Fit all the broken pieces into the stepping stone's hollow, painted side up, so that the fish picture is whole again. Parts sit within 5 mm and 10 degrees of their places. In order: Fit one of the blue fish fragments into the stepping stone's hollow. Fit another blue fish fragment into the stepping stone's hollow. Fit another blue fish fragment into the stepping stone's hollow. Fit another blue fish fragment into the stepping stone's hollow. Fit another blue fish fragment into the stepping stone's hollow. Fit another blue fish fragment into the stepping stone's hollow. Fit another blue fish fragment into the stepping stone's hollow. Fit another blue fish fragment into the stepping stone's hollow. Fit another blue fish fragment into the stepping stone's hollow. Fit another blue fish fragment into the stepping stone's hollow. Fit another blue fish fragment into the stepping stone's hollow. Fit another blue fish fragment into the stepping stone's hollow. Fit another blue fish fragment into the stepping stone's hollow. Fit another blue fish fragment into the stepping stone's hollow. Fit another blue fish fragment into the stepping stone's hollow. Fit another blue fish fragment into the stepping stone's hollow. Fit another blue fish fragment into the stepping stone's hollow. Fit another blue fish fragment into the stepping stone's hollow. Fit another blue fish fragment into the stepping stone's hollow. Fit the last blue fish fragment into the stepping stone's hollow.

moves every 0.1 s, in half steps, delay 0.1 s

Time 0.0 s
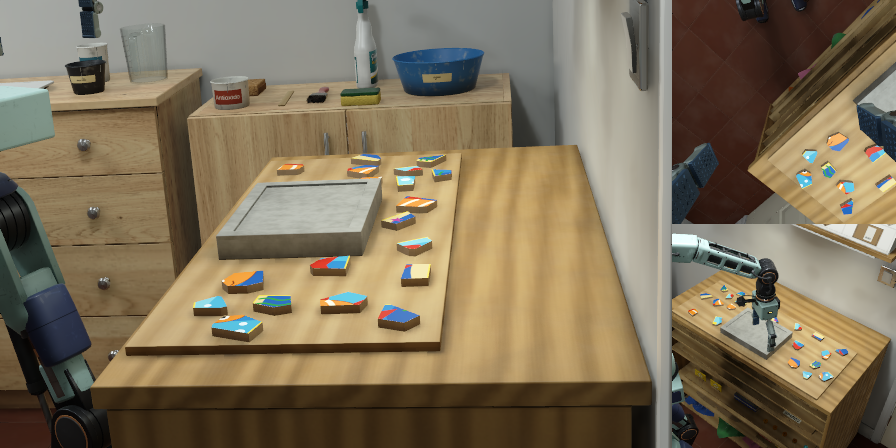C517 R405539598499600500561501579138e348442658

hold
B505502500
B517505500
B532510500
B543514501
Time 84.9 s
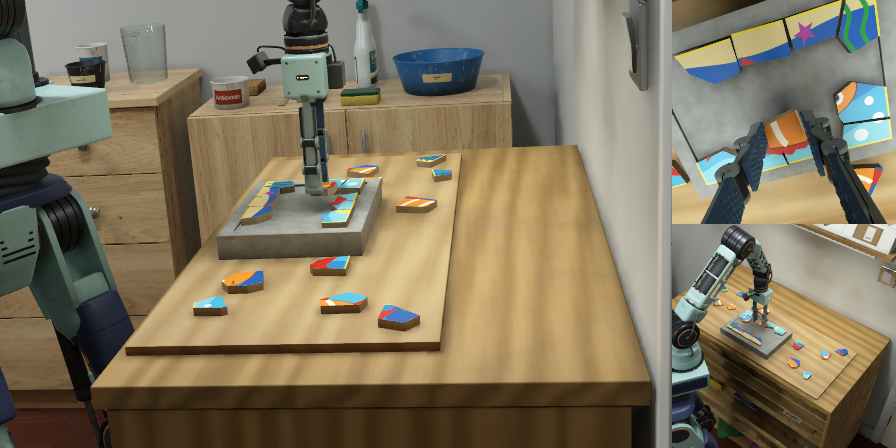C517 R485599647499600499515501599039e425466637

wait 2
R498506500502502500500
R498514500
R498520500
R500522500
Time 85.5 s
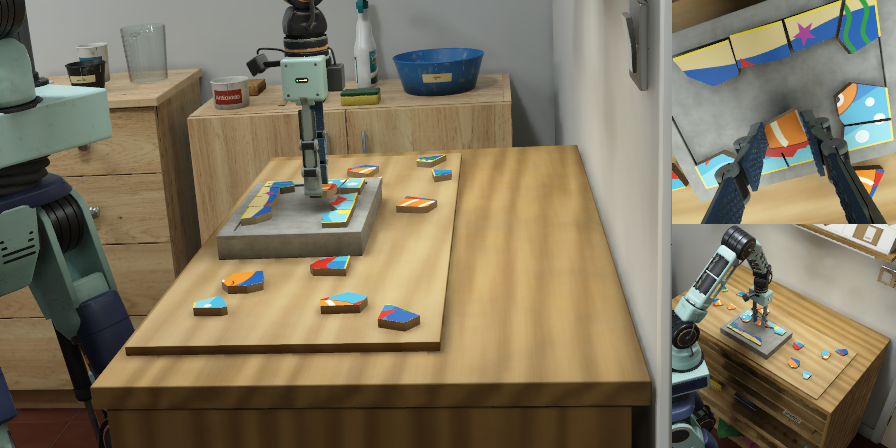C517 R484600647499600500515500599039e426467637

R498518500
R500514500
hold
hold
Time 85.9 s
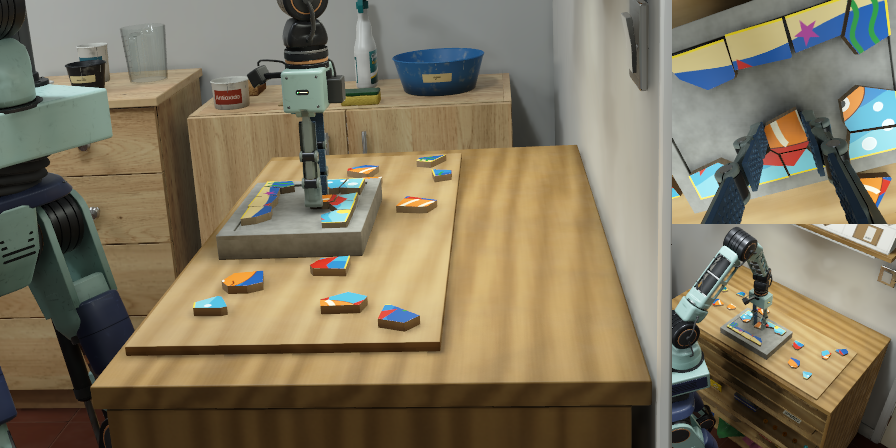C517 R484604647499600500515500599039e428469637

R500502500
hold
R500502500500500500510
R500502500500500500507
hold
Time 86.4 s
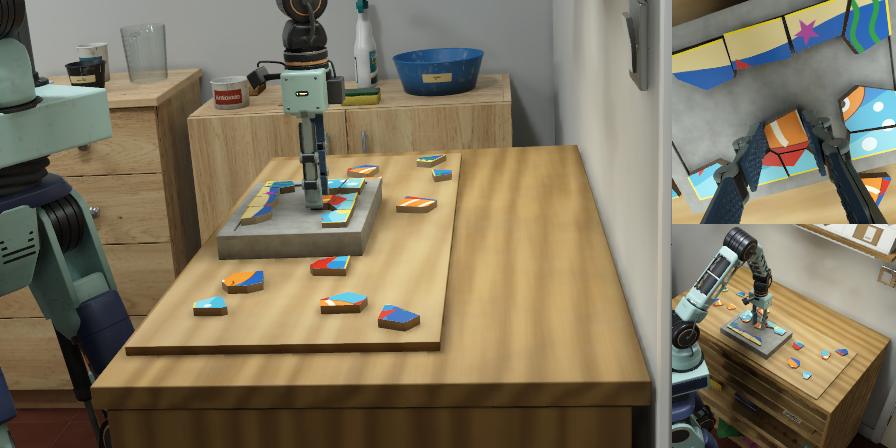C517 R484604647500600500515500599045e427469637

hold
hold
hold
R500488500
R500474502500500500509
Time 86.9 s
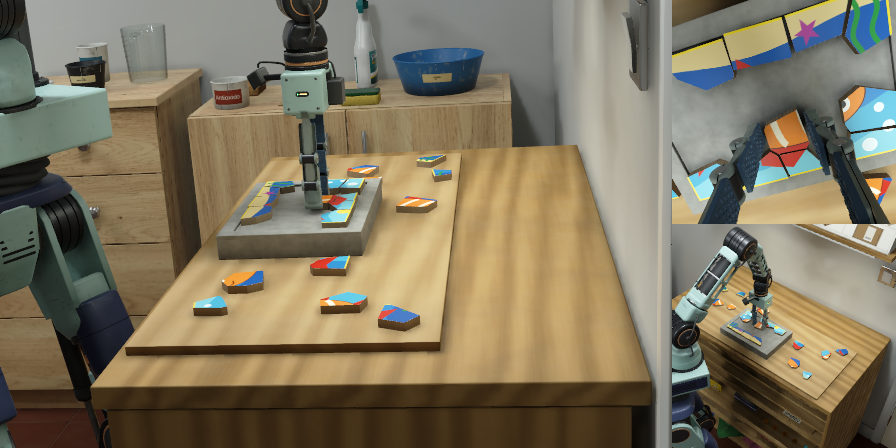C517 R484604647499600500515500599046e428469637

R505460511
R509456523
R522470556
R534490588
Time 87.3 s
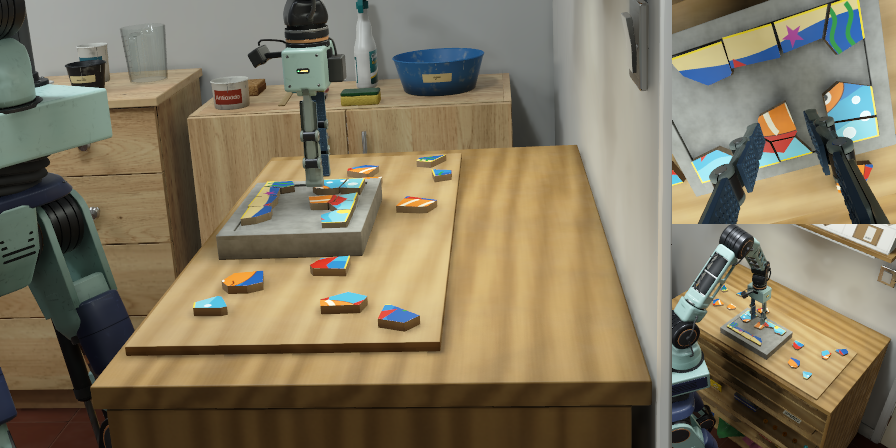C517 R486596650500600500516500599046e424465638

R543500607498498502500
R546502618500496500500
R545504622
R545508622500498500500
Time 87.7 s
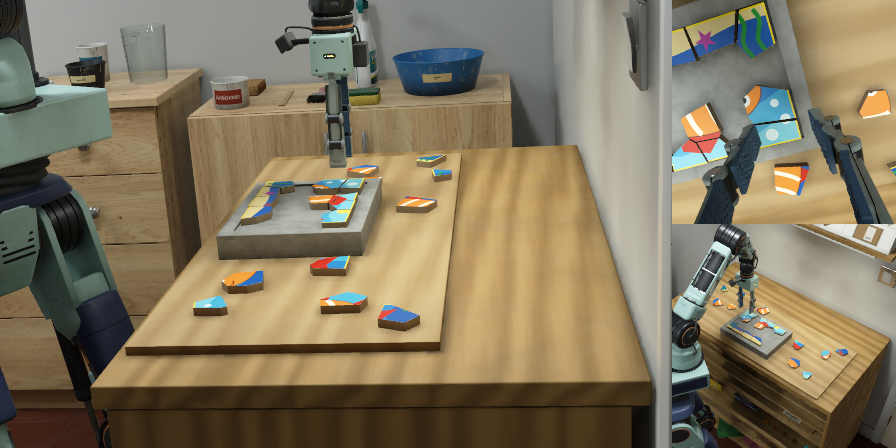C517 R495595674499600500514500599055e431470649

R544518615500498500500
R539528596500498498500
R526524562
R512514532
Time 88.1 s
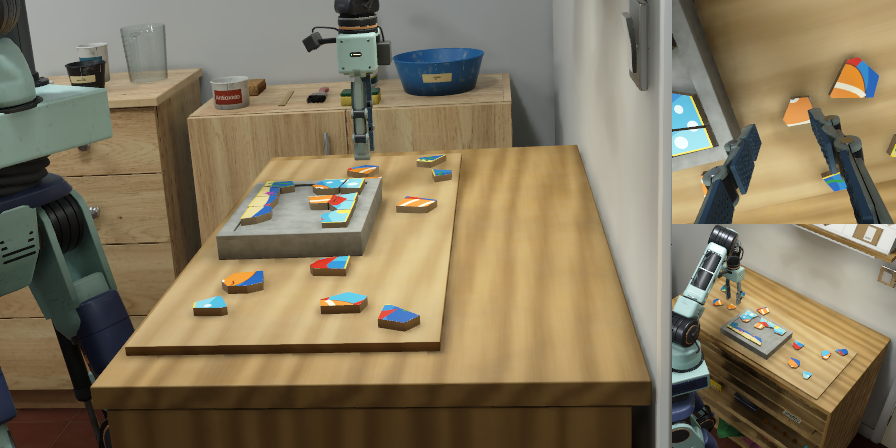C517 R504600698499600499512501599055e440480664

R505506511
hold
hold
hold
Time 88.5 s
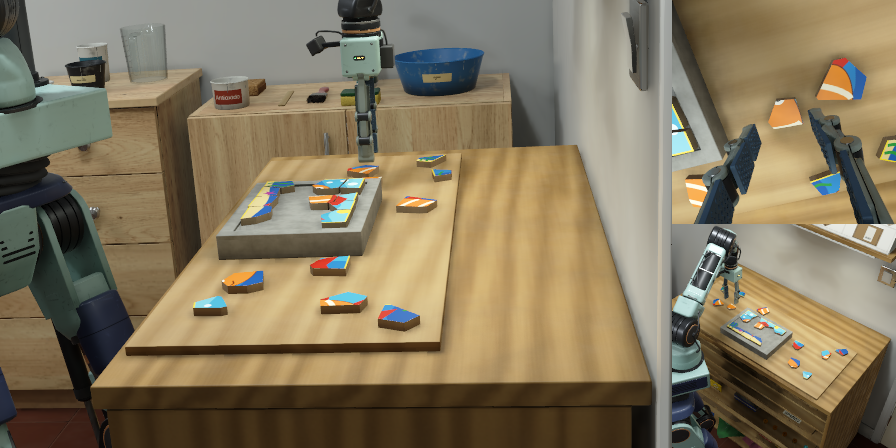C517 R505601700500600499512501599055e441483666

R500514500
R500530498
R500538498
R500538500
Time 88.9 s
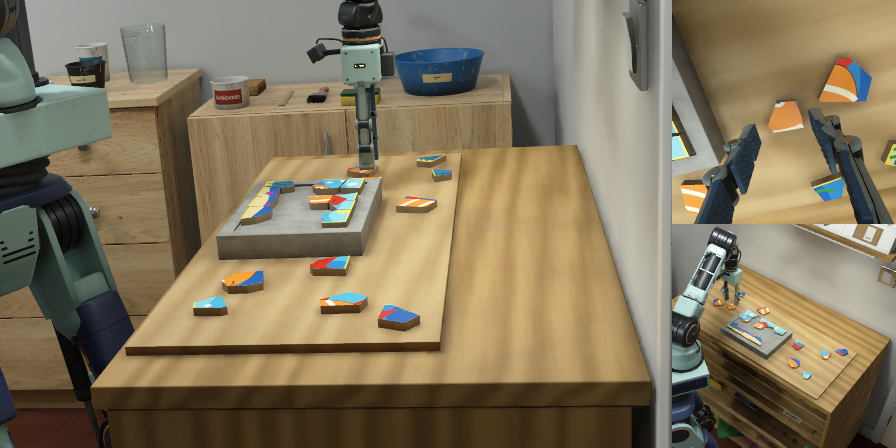C517 R505605700499600499512501599055e442484667

R500530500
R500522500
R500514500
R500508500
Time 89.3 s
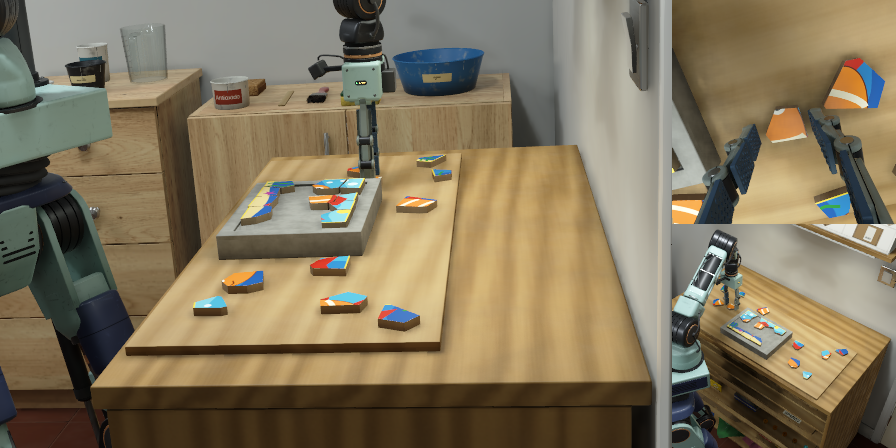C517 R505611700500600500512500599055e444488667

hold
hold
R500500498500500500460
R500500498500500500460
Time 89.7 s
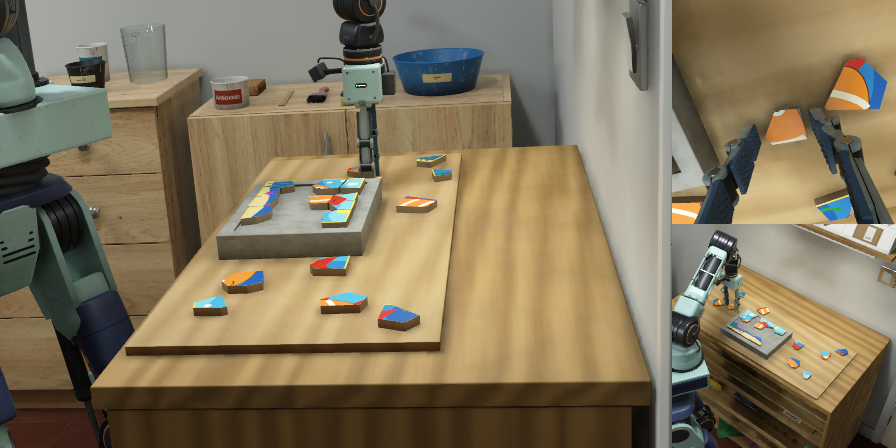C517 R505612700500600500512500599055e445489667

R500500500500500500460
R500500500500500500460
R500500500500500500490
R500500500500500500490
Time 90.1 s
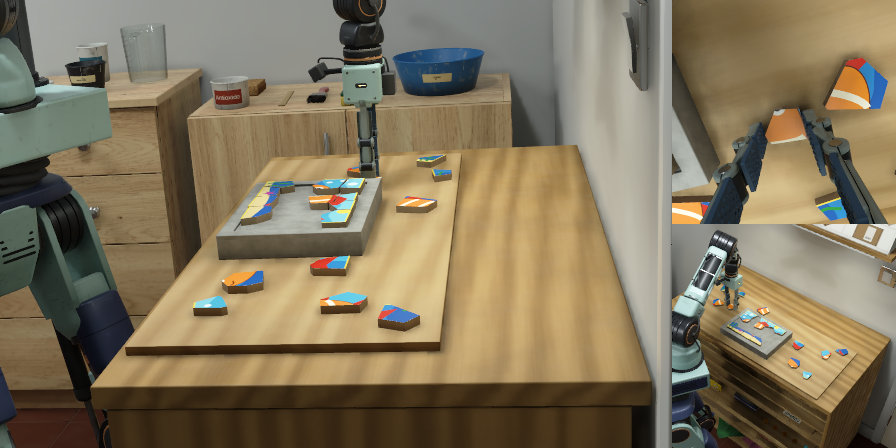C517 R505612700500600500512500599041e445489667

R500500500500500500490
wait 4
R500488500
R498472498500502500500
R494446487500512500500
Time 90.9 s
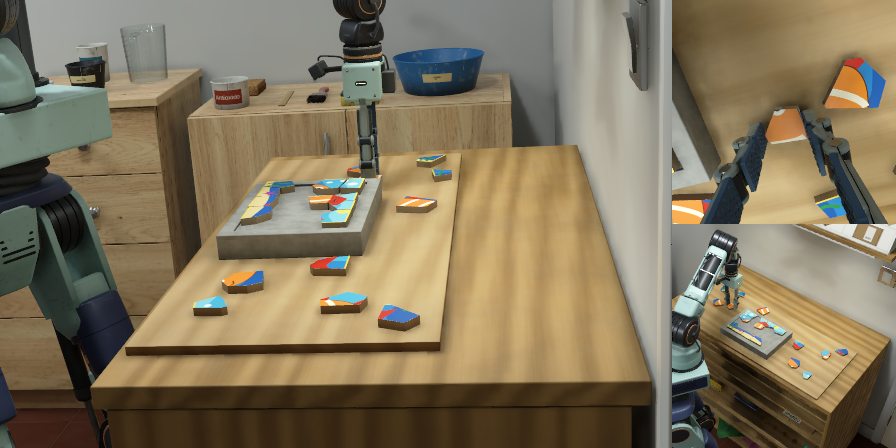C517 R505610700500600500512500599041e444488667

R488426472500526500500
R477432446500548502500e462442470
R466452425500568502500
R460476410500580502500
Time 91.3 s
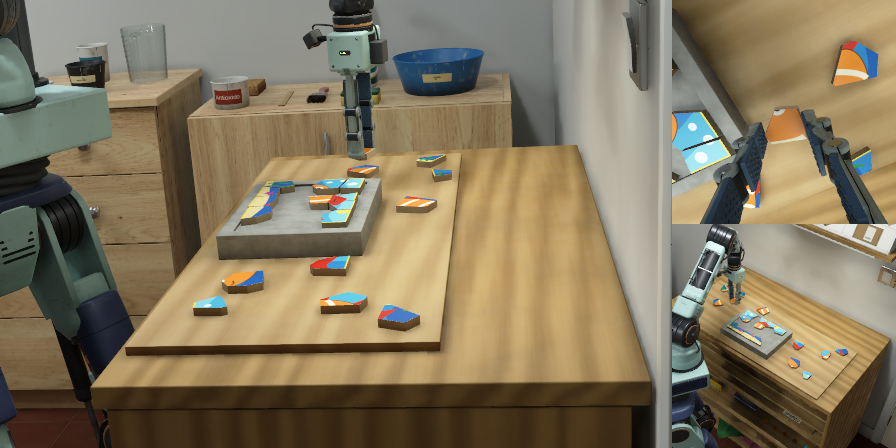C517 R501597691500600500539500592041e438477664

R457490407500584502500
R457500405500586502500
R459504405498586502500
R460512413498578502500
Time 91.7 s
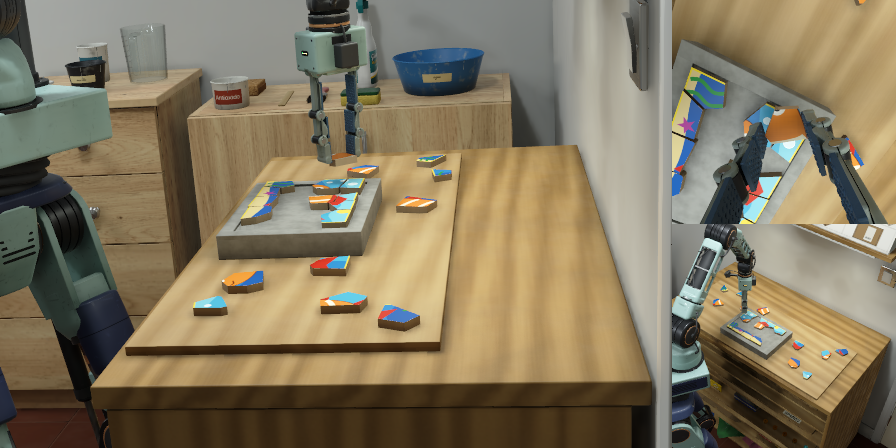C517 R492595671500600500587500550041e429467658

R466518425498568502500
R477516448498546500500
R488510472498524500500
R495506491
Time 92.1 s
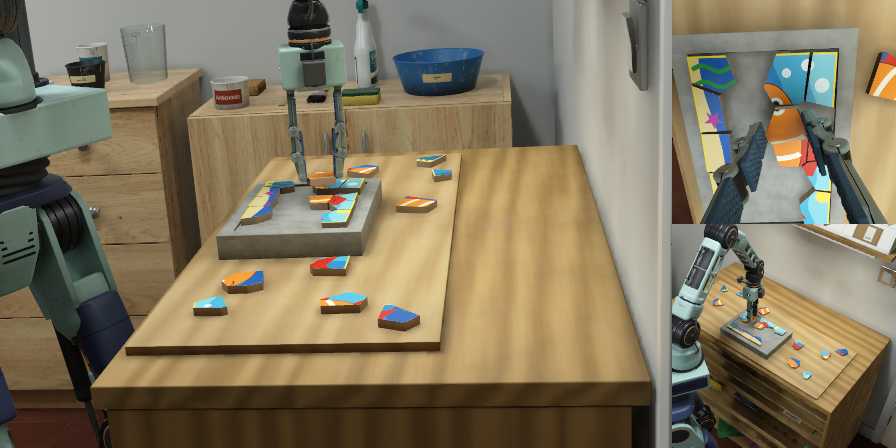C517 R485598657500600500600500509041e426464656

R498502498500502500500
hold
R500500500
hold
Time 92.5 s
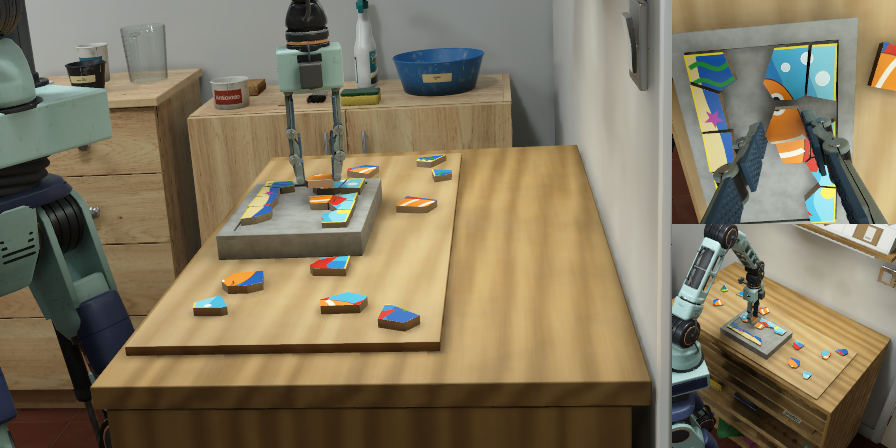C517 R485598656500600500600500506041e426464655

hold
R500506502
R498514502
R498520500
R500522500
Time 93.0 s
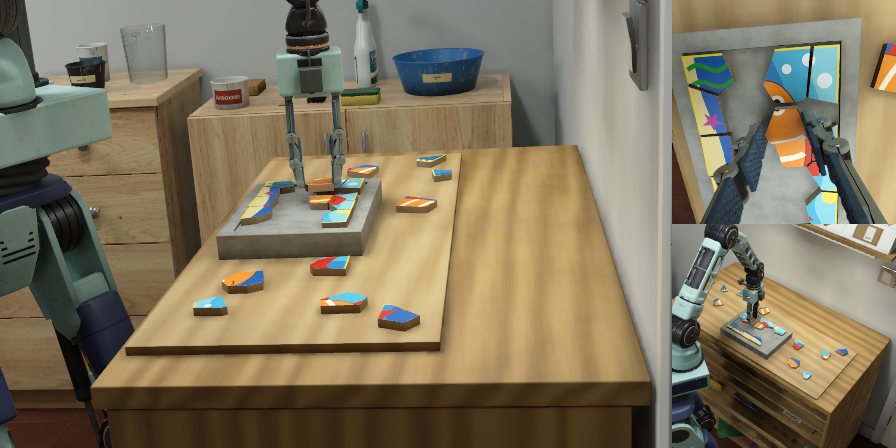C517 R485601657500600500600500506041e427465656

R500518500
R500514500
R500508500
hold
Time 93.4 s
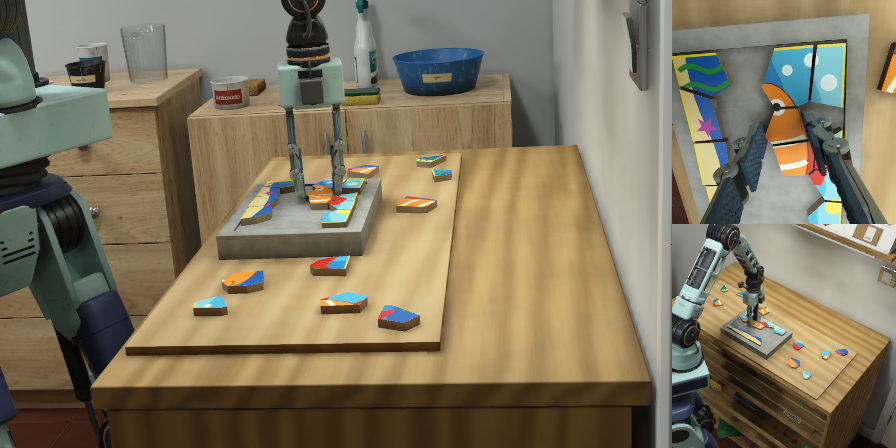C517 R485604657500600500600500506041e429467656

hold
R500502500500500500510
R500502500500500500508
hold
hold
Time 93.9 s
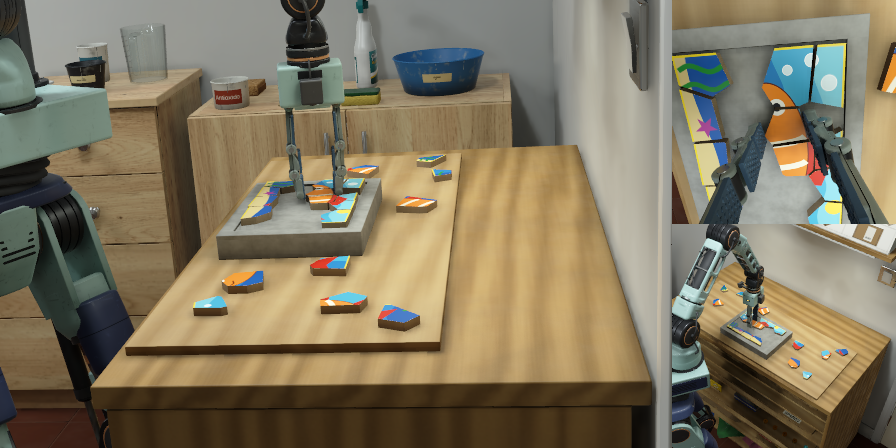C517 R485604657500600500600500506048e429467656

hold
hold
R500488500
R500474500
R500460500
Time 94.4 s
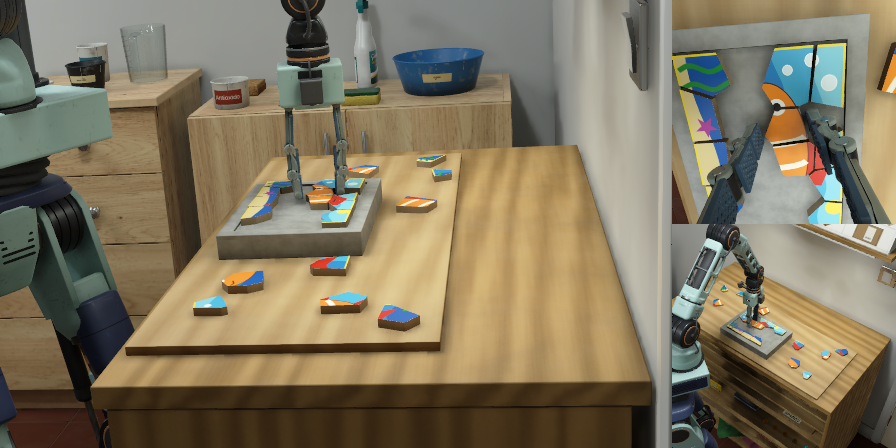C517 R485604656500600500600500506049e429467656

R502456500
R502468500
R500488500
hold
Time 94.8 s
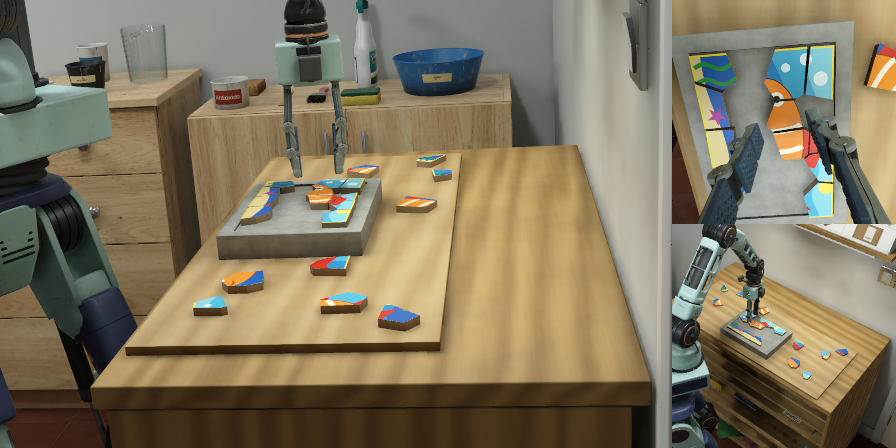C517 R485595657500600500600500506049e424463656

hold
hold
hold
B497504500
B492512500
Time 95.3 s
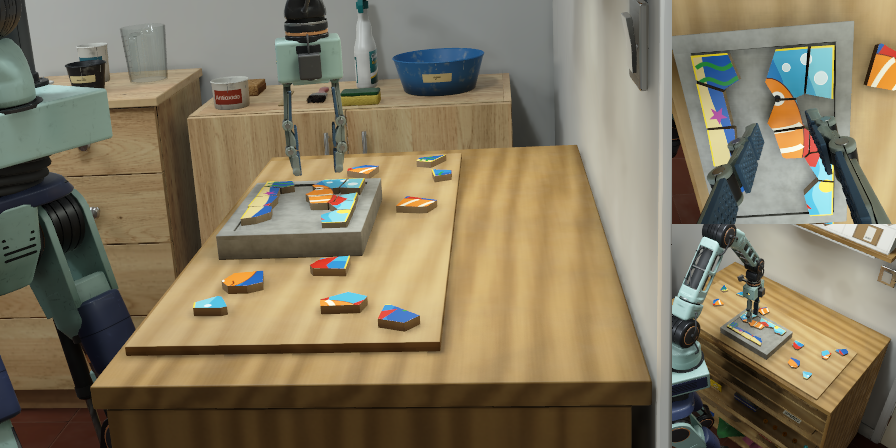C517 R485595657500600500600500506049e424463656

B488520500
B485526500
B483529500
B483529500
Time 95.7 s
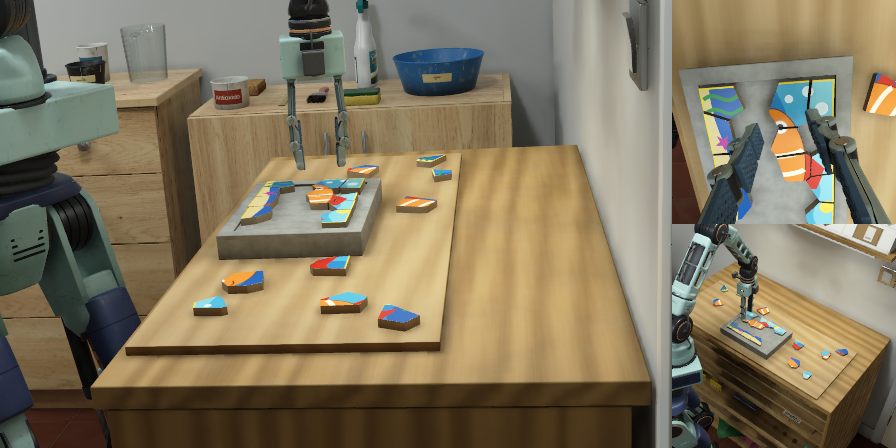C517 R486595667500600500600500506049e425463665

B485526500
B488520500
B492513500
hold
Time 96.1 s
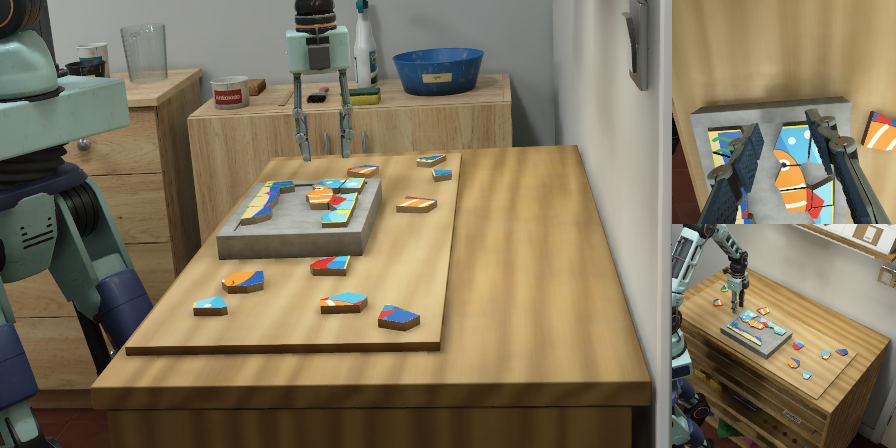C517 R488595680500600500600500506049e427463678

hold
hold
R505500507500494500505 B500501500
R515502520500482500500
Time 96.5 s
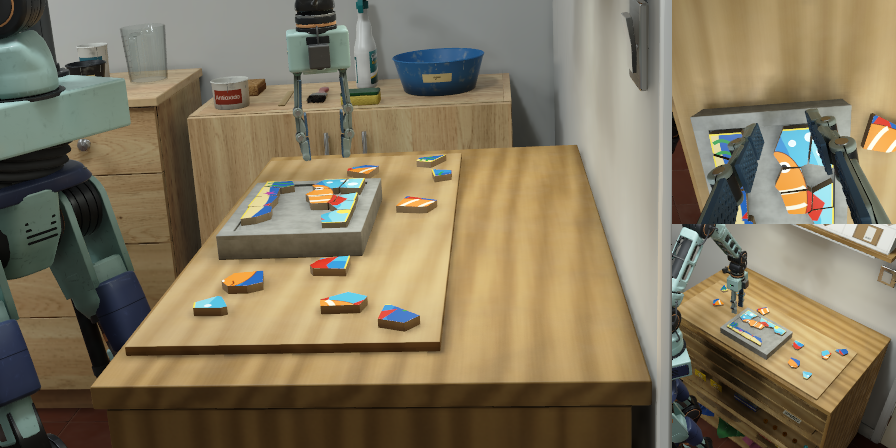C517 R488595680500600500600500507049e427463680

R538506542500460500500
R560508563500438500500
R572510579500422500500
R580512590500414500500
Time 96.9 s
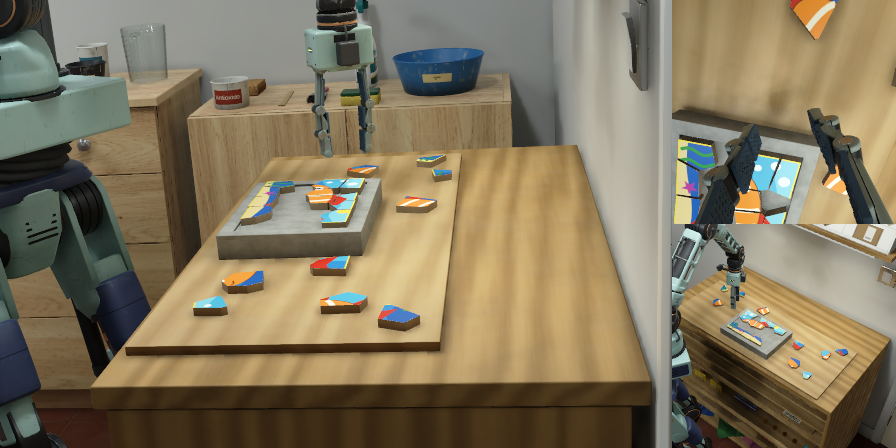C517 R498596691499600500591501542054e432467681

R580512588500414500500
R580512590502414498500
R580512588502414498500
R581510586502414498500
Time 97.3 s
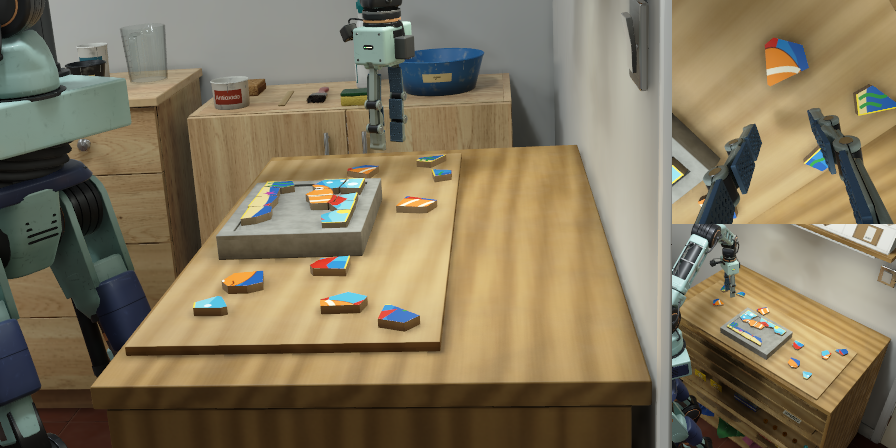C517 R516599711499600499546501589054e444482686

R577510584502418498500
R567508570501430496500
R548506549501452496500
R526502528500474498500
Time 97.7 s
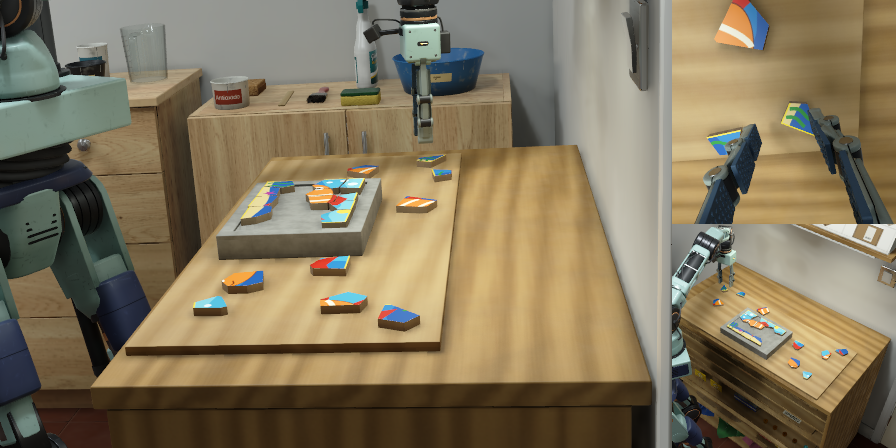C517 R531601727499600499490501599054e454503695

R511500510502490498500
hold
R502500498500500498500
hold
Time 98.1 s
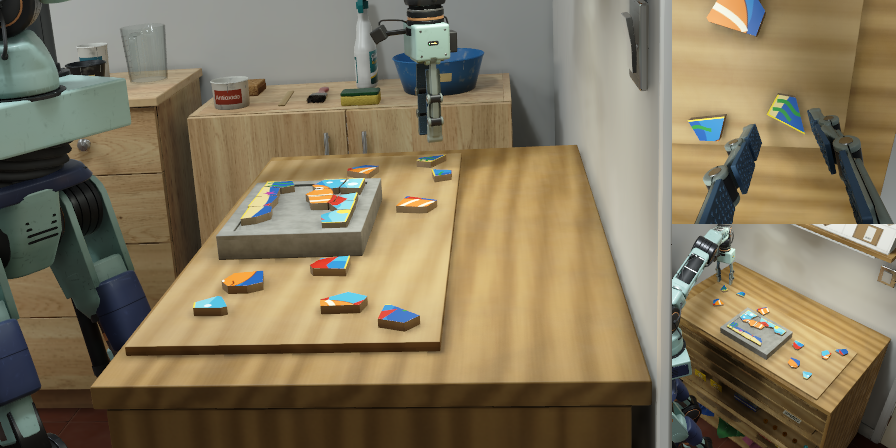C517 R533601730499600500482500598054e455510698

R500502500
R498514500500502500500
R498528500
R498536500
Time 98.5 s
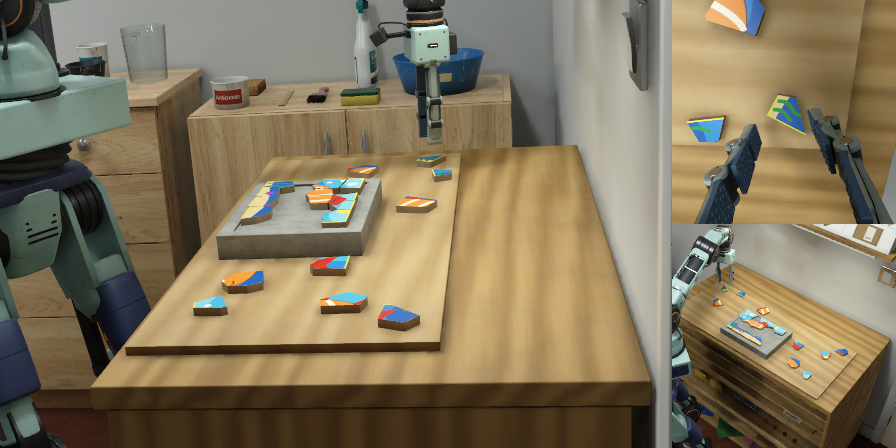C517 R533603729500600500483500599054e455510698

R498538500
R498530500
R500522500
R500514500
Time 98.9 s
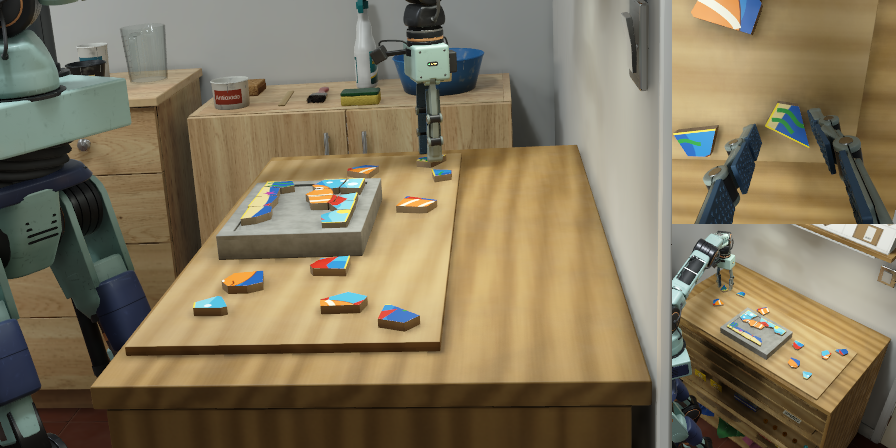C517 R533610729500600500483500599054e456513698

R500508500
hold
hold
R500500500500500500460
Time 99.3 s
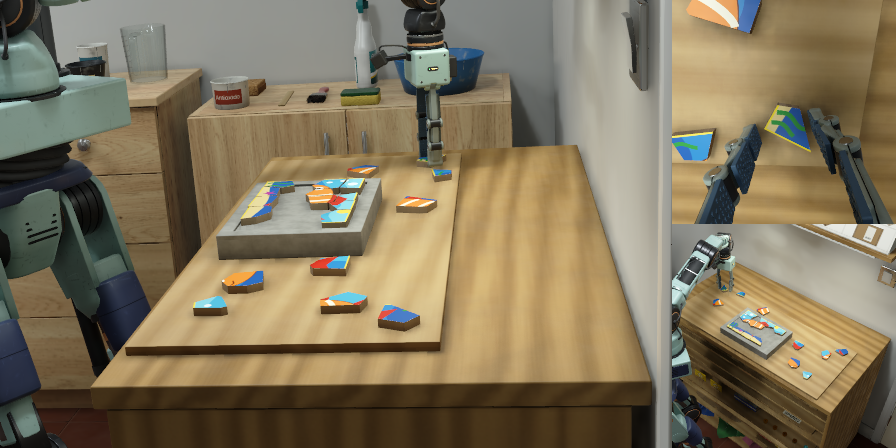C517 R533612729500600500483500599054e456514698

R500500500500500500460
R500500500500500500460
R500500500500500500460
R500500500500500500490
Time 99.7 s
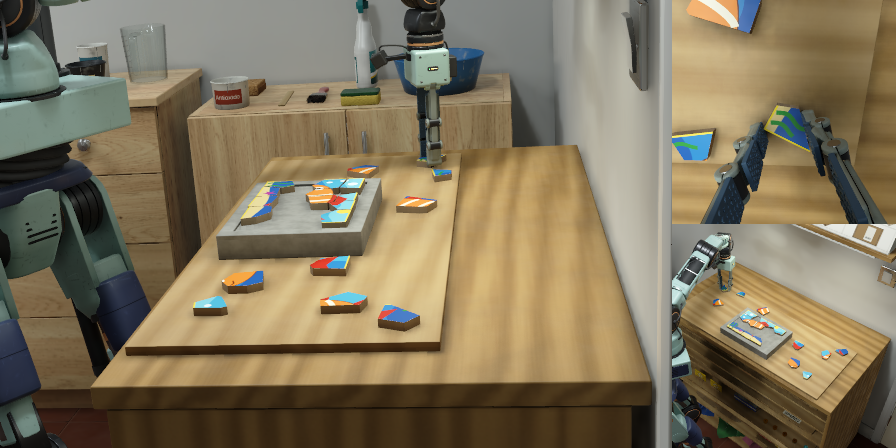C517 R533612729500600500483500599039e456514698

R500500500500500500490
R500500500500500500490
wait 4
R500488500
R498472498500502500500
R490446486500506500500
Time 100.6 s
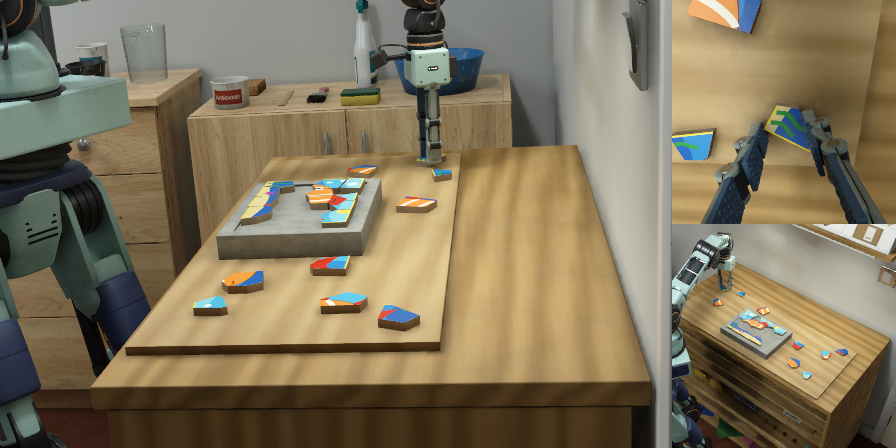C517 R533611729500600499483500599039e456514698

R478428469500510500500
R462430438500518500500
R444448413500524502500
R431474399502528502500e458408425
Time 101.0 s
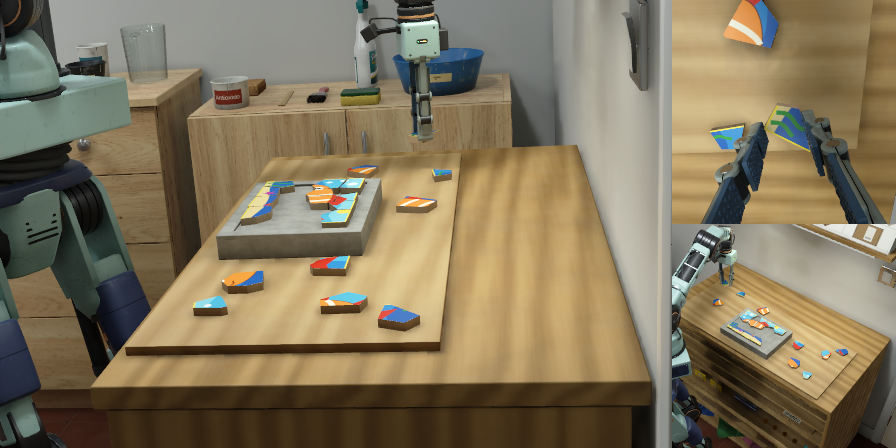C517 R528598722501600499491501600039e452497692

R430492395502530502500
R428498393500532502500
R428498397500532502500
R430500397500530502500
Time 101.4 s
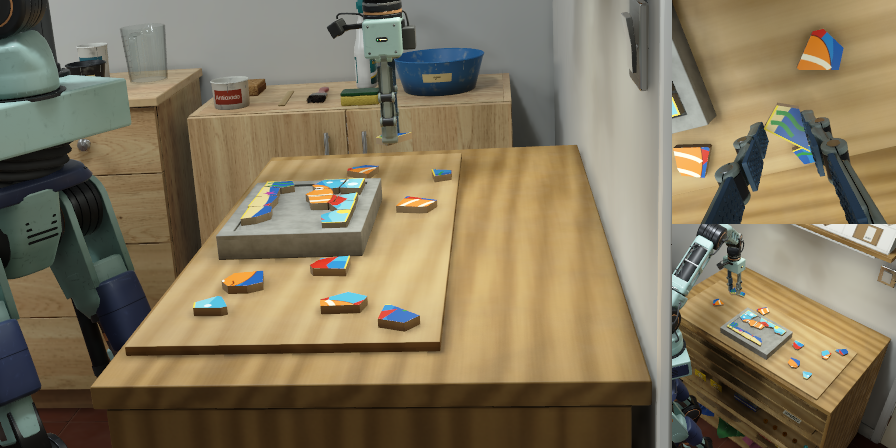C517 R513594699501600500514500599039e442478677

R430500393500530502500
R432498395500530502500
R432498397498530502500
R428500393498532502500
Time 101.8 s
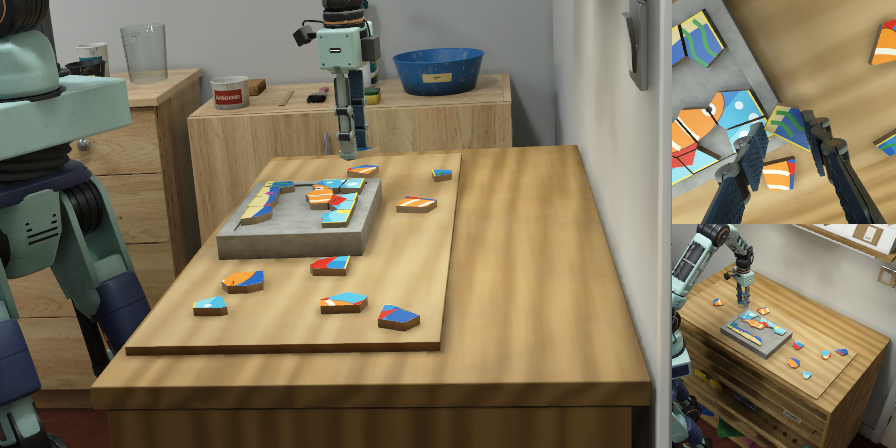C517 R497594677501600500537499593039e431468667

R430500395500530502500
R430500395500530502500
R430502395500530502500
R430508393500532502500
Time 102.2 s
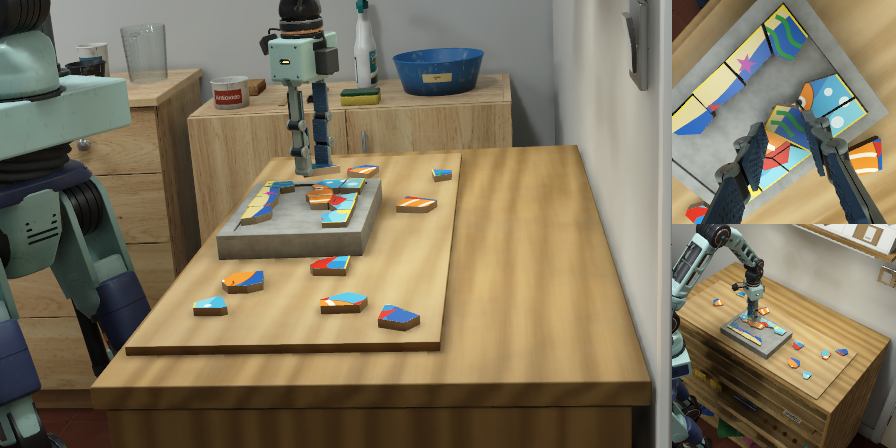C517 R482594653500600500557500582039e421461660

R434512398500530500500
R435514404498528500500
R441512415498524502500e475500462
R462508442500516502500
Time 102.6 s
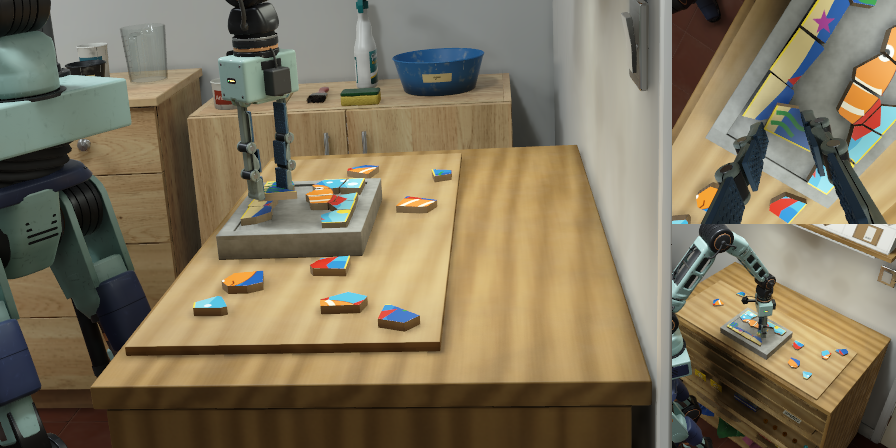C517 R466597631501600500575499567039e414460651

R480506469500510500500
R493502489
R498500498
hold
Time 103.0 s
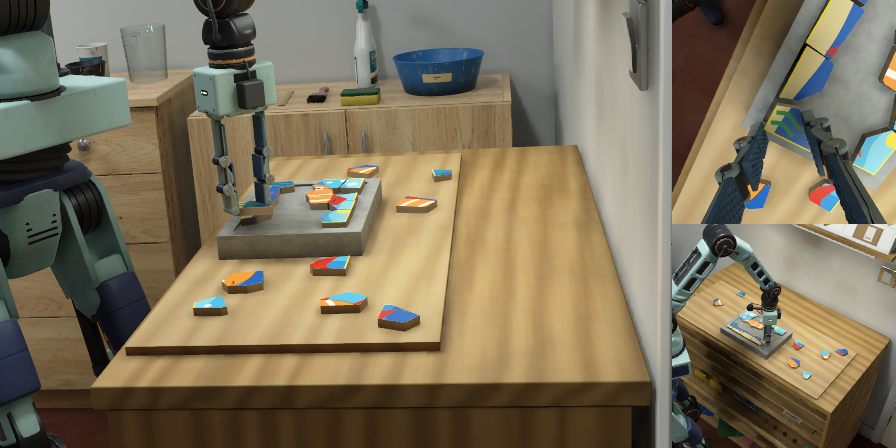C517 R461598622500600500580500560039e411460646

hold
R500508502
R500516502
R500520500
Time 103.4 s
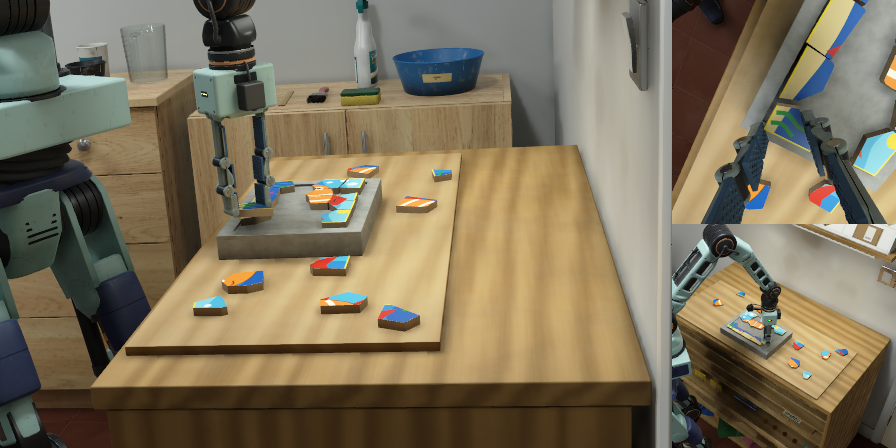C517 R460599623500600500580500560039e412461646

R500522500
R500520500
R500516500
hold
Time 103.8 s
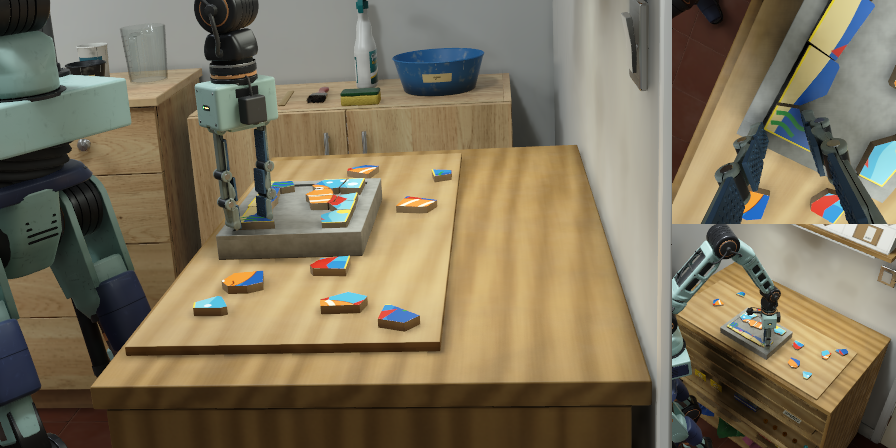C517 R461604623500600500580500560039e414463645

hold
hold
R500500500500500500510
R500500500500500500508
hold
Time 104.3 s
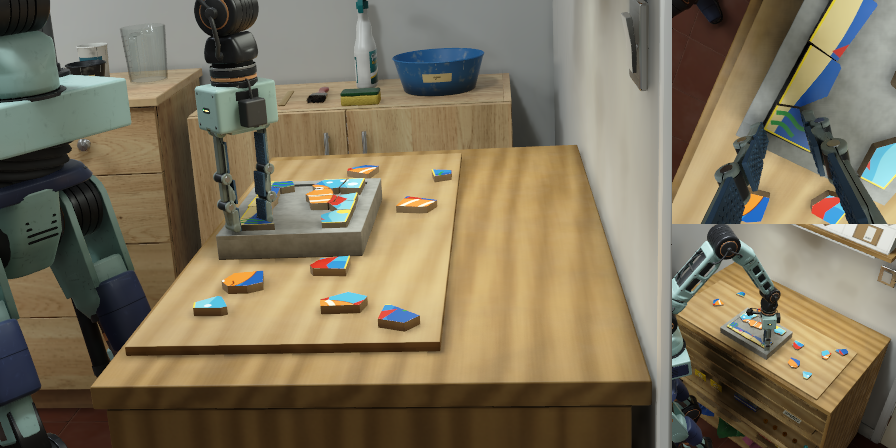C517 R461604623500600500580500560041e415463645

hold
hold
hold
R500488500
R500474498500500500506
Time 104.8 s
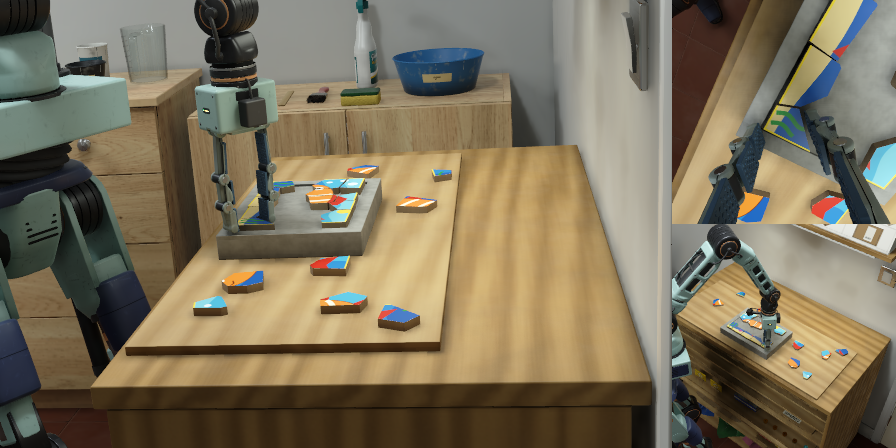C517 R460604623500600500580500560047e415463645

R499460490
R495456475500504500500
R492470442500512500500
R487490409500518500500
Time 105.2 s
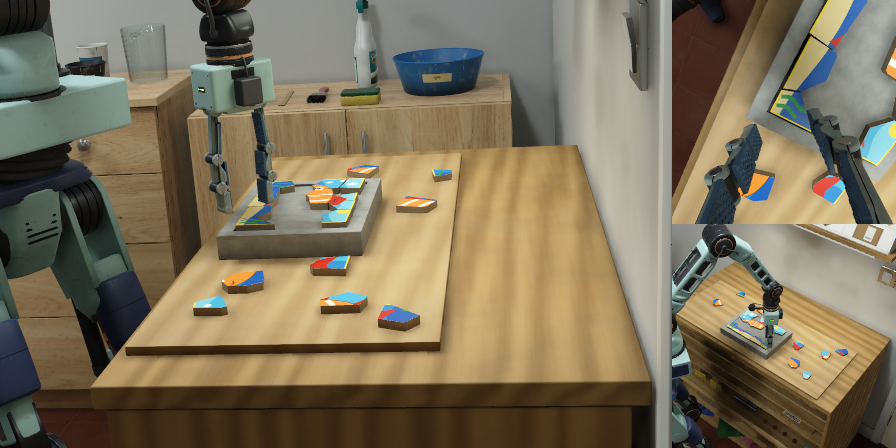C517 R460596618500600500582500558053e410460646

R482500384500520500500
R480502372500522500500
R480504374500522500500
R480508372500522500500
